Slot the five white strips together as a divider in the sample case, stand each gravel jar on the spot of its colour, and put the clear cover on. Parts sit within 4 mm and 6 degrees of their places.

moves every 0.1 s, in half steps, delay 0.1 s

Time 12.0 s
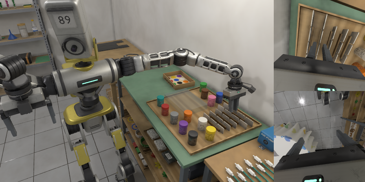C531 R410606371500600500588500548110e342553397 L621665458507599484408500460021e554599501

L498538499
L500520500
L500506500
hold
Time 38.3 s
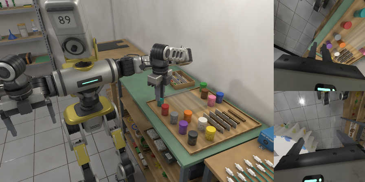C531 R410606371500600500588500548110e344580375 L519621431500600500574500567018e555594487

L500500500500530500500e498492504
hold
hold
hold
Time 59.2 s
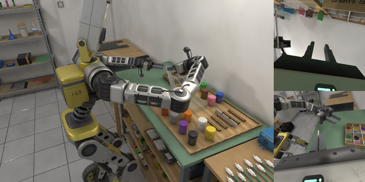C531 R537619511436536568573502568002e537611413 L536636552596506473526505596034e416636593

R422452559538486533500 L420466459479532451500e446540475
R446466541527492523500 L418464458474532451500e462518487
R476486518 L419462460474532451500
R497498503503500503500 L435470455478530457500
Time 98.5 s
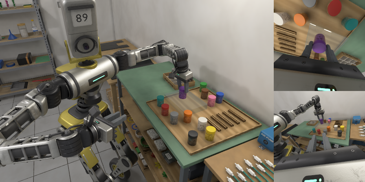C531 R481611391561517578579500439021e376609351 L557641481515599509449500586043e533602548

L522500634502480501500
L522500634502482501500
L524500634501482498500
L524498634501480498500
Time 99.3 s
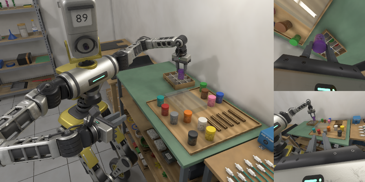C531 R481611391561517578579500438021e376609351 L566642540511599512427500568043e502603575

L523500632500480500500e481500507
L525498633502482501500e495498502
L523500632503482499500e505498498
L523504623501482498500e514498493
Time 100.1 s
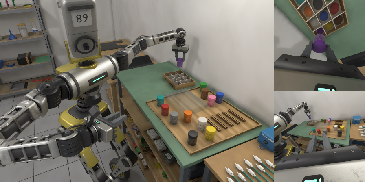C531 R481611391561517578579500438021e376609351 L574643595508599515411500546043e500602576

hold
hold
hold
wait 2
L501522498
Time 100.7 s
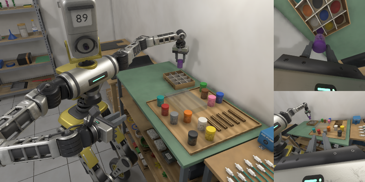C531 R481611391561517578579500438021e376609351 L575647595508598516411499546043e500602576

L499544497
L499552497
L500552500
L500550500
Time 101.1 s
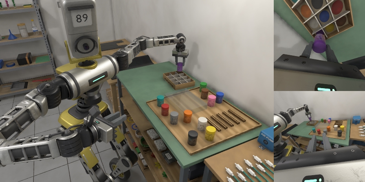C531 R481611391561517578579500438021e376609351 L575654595507598516411499546043e499603576

L500544500e502508501
L501532498e499508502
L500520500e502504501
L500510500e500500500
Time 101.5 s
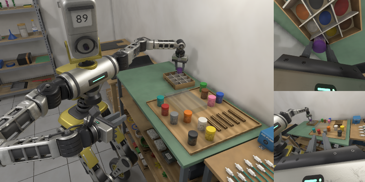C531 R481611391561517578579500438021e376609351 L575664595508598516411500546043e499604576

Le500500500
hold
hold
L500502500500500500510
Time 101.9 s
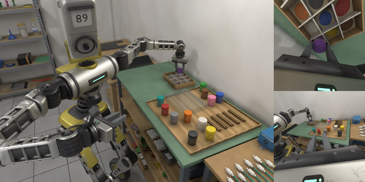C531 R481611391561517578579500438021e376609351 L575665595508598516411499546043e500604576

L500502500500500500509
hold
hold
L500482500
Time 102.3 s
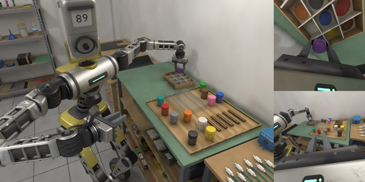C531 R481611391561517578579500438021e376609351 L575666595508598516411499546052e500604576

L500454500
L498440475500500500509
L498446433497500501500
L499462398e504504502
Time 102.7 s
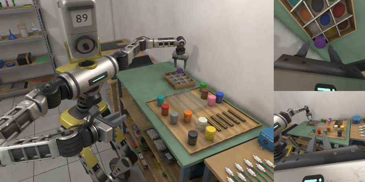C531 R481611391561517578579500438021e376609351 L575656591508599515411500546061e499603577

L500482377497498503500
L500494366495498502500
L498496365495500502500
L498496365495502502500
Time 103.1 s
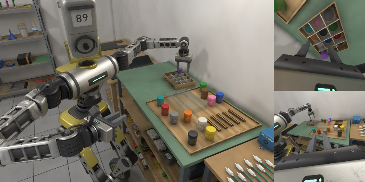C531 R481611391561517578579500438021e376609351 L575652564507599513411500545061e501603576

L498496365496500505500
L498496365494500504500
L498496365495500502500
L500496366495500502500
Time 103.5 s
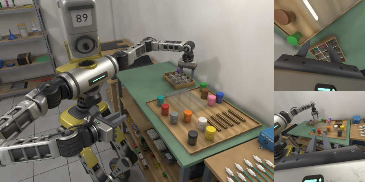C531 R481611391561517578579500438021e376609351 L575651534505599510411500546061e511603570

L500496366
L498496367497500503500
Re498500499 L498496365495500502500e564496428
L500496366495500502500
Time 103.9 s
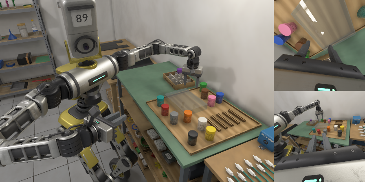C531 R481611391561517578579500438021e376609351 L575650505503600507411499546061e525604558

L500494366495500502500
L498498367495500502500
L498496367495500502500
L498496367
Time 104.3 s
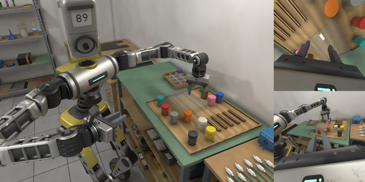C531 R481611391561517578579500438021e376609351 L575649475501600504411500546061e538603539

L498496365496500500500
L499502374495500502500
L500512390e506494401
L500522423496502500500e502502433
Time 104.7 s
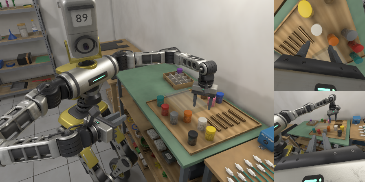C531 R481611391561517578579500438021e376609351 L575649447499600501411499545061e545603514

L501528465e500510471
L503526495498500499500
L502514501
L500502500
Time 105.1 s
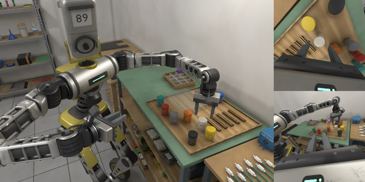C531 R481611391561517578579500439021e376609351 L575655440500600500411500546061e545604505

hold
hold
hold
L499522502
L499546502
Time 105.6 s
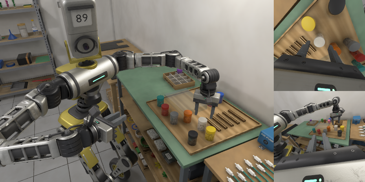C531 R481611391561517578579500438021e376609351 L575655440500600500411500546061e545604505

L501550503
L502538501
L500522500
hold
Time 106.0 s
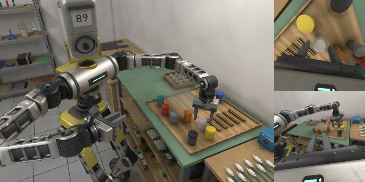C531 R481611391561517578579500438021e376609351 L575664440500600500411500546061e545608506

hold
L500500500500500500477
hold
hold
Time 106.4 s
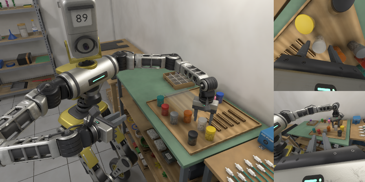C531 R481611391561517578579500438021e376609351 L575665440500600500411500546061e545608506

hold
hold
L500500500500500500495
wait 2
L500470500
L499436502
L500408504
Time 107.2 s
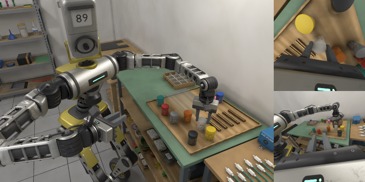C531 R481611391561517578579500438021e376609351 L575663440500600500411500546043e545608506

L501404518
L503426561
L503456603
L506480626
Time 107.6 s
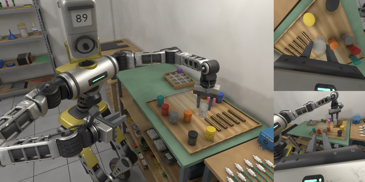C531 R481611390561517578579500438021e376609351 L575644446500600500411500546043e545600511

L506494630
L503500631
L502500633
L505500632
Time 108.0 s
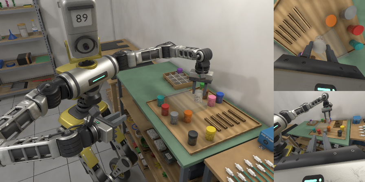C531 R481611391561517578579500439021e376609351 L576642474500600499411500546043e540601535

L505500632
L505500632
L505500632
L505500632
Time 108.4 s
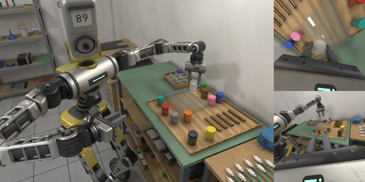C531 R481611391561517578579500439021e376609351 L576642503500600499411500546043e528602555

L506498630
L506498630
L505500632
L505500632e460504530
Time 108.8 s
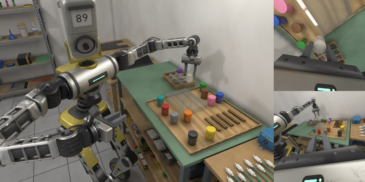C531 R481611391561517578579500438021e376609351 L577642532500600499411500546043e516603567

L505500632e468506522
L505500632e477504516
L504500630e487500509
L505504619e499500502
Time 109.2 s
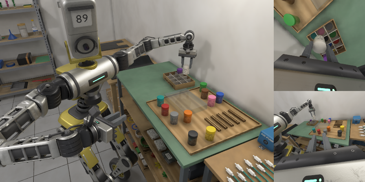C531 R481611391561517578579500438021e376609351 L578642558499600499411500546043e509603572

L506510602e506502496
L505520560
L502526519
L503518499
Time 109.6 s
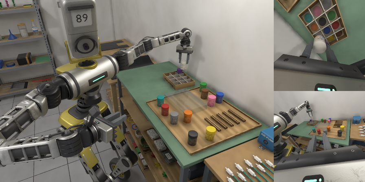C531 R481611391561517578579500438021e376609351 L578644583499600499411500546043e509604572

hold
hold
hold
hold
hold
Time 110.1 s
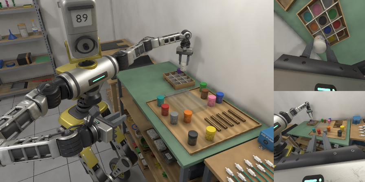C531 R481611391561517578579500438021e376609351 L579647583500600500411500546043e509604572

L500522500
L500544500
L500552500
L498552499
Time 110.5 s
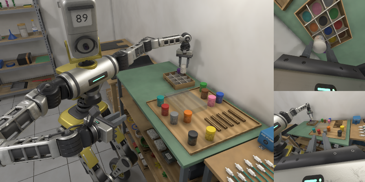C531 R481611391561517578579500438021e376609351 L579652583499600500411500546043e508604572

L498548499
L499544502
L500534500
L500522500
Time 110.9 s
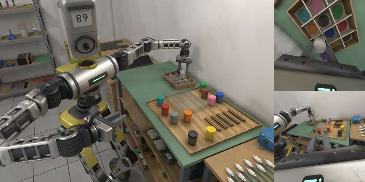C531 R481611391561517578579500438021e376609351 L579664583499600500411500546043e508604572

L500510500
hold
hold
L500500500
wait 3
L500502500500500500510
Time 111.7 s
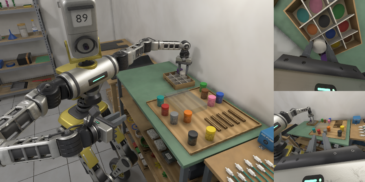C531 R481611391561517578579500438021e376609351 L579665583500600500411500546043e508604572

L500502500500500500509
hold
hold
L500496500
L500474500
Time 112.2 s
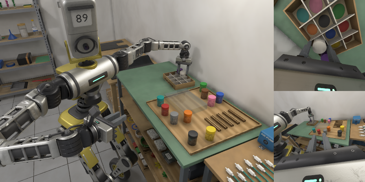C531 R481611391561517578579500438021e376609351 L579665583500600500411500546052e508604572

L500448496500500500509
L493442462
L487452419
L484470387
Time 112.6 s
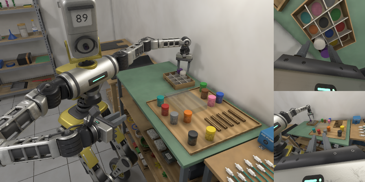C531 R481611391561517578579500438021e376609351 L578657579500600500411500546061e506603573

L480486372
L479494365e507506499
L479496365
L480496363
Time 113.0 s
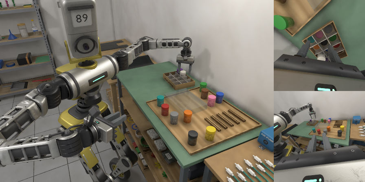C531 R481611391561517578579500438021e376609351 L575652556500600500411500546061e505603573

L478496362
L477494364
L479494365
L481494365
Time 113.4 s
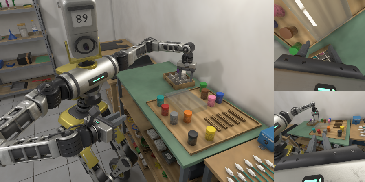C531 R481611391561517578579500438021e376609351 L570651527500600500411500546061e514603568

L479496365
Re498500499 L479496365e564494428
L478494366
L480492367
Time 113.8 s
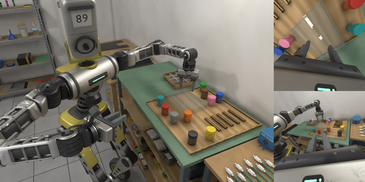C531 R481611391561517578579500438021e376609351 L565650493500600500411499546061e528603554

L480496367
L482504377
L483514393
L489524433
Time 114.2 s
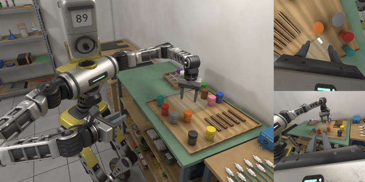C531 R481611391561517578579500438021e376609351 L561649465500600500411499546061e540602533

L497530474
L501524498
hold
hold
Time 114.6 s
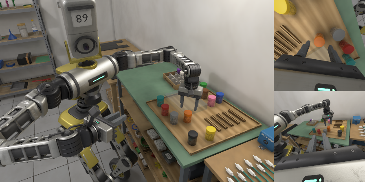C531 R481611391561517578579500438021e376609351 L560654456500600500411500546061e543604526

hold
hold
L499524502
L499546502
L501548503
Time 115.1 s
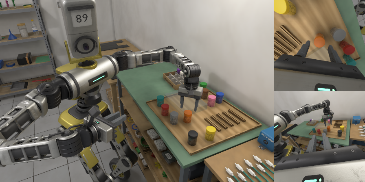C531 R480611391561517578579500438021e376609351 L560656456500600500411500546061e543605526

L502538501
L500522500
hold
hold
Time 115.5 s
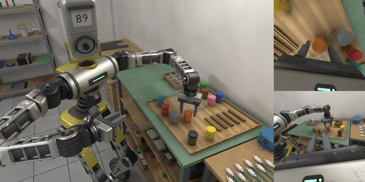C531 R481611391561517578579500438021e376609351 L560665456500600500411500546061e542608526

L500498500501500498477
hold
L500500500500500500500
hold
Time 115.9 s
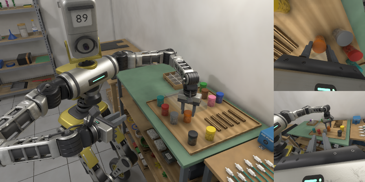C531 R481611391561517578579500438021e376609351 L560665456501600500411500546043e542608526

hold
hold
L500470500
L500436500
L502408505
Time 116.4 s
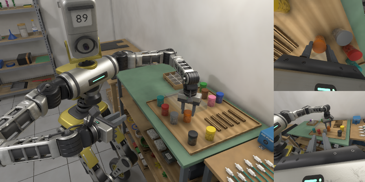C531 R481611391561517578579500438021e376609351 L560664456500600500411500546043e542607526

L504402520500498500500e496462514
L512424560500496500500e486468544
L520458604500494500500
L527484627500492500500
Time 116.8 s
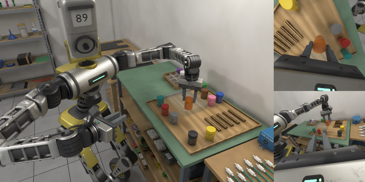C531 R481611391561517578579500439021e376609351 L561645460501600500411501545043e541600531

L527494632502490501500
L527500632502490501500
L527500632500492500500
L527500632500492500500
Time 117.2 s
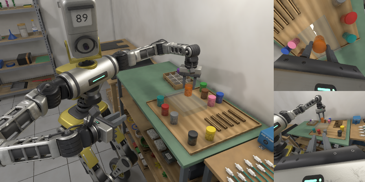C531 R481611391561517578579500439021e376609351 L567642491500600500408500538043e531602552

L527498632502492501500
L527498632503492499500
L527500632501490498500
L527500632500490500500
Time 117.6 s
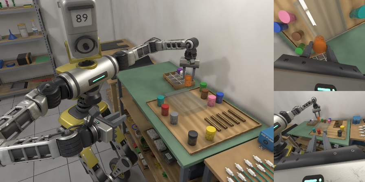C531 R481611391561517578579500438021e376609351 L573641520500600500406500533043e518603565

L527500632500492500500
L527498632503492499500e479506517
L528500630503492499500e490506508
L526504620500492500500e499502502
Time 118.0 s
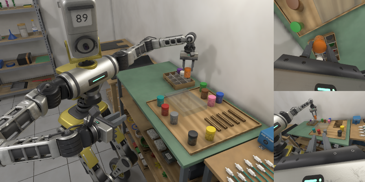C531 R481611391561517578579500438021e376609351 L578642545500600500404500527043e511603570

L521510602500492500500e506500496
L514520561
L506526520
L502518501
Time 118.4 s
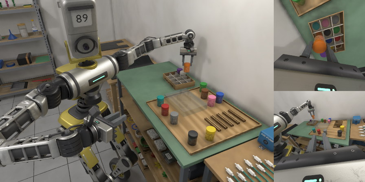C531 R481611391561517578579500438021e376609351 L582644571500600499402500521043e511603570

L502506496
hold
hold
hold
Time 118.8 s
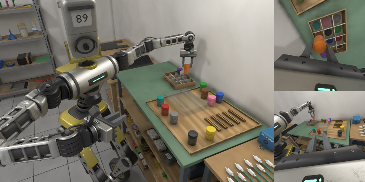C531 R481611391561517578579500438021e376609351 L582647571500600500402500521043e511604570

L501520498
L502542496
L502552496
L501552498
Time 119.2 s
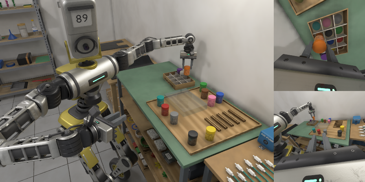C531 R481611391561517578579500438021e376609351 L583651570500600500402500521043e511604570

L500550500
L500544500
L500532500
L500522500
